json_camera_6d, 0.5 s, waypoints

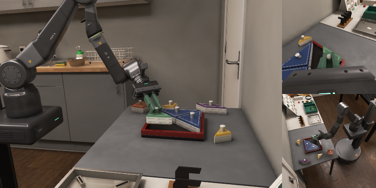R 57 53 924, 40 72 -57, -89 16 -42, 17. Base. Camera 387, -5 -97 -25
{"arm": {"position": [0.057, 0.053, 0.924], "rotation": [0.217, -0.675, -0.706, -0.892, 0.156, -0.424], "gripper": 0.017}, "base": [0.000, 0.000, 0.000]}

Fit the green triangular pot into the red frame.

{"arm": {"position": [0.055, 0.066, 0.927], "rotation": [0.209, -0.673, -0.709, -0.900, 0.151, -0.409], "gripper": 0.000}, "base": [0.000, 0.000, 0.000]}
